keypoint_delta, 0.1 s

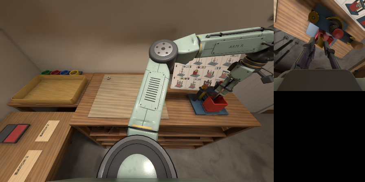R 447 349 316, -1 100 0, 88 1 47, 26. Base. Head 0 49. Camera 1335, 0 75 66, 100 0 0

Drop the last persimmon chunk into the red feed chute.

R530526487506500505498500499
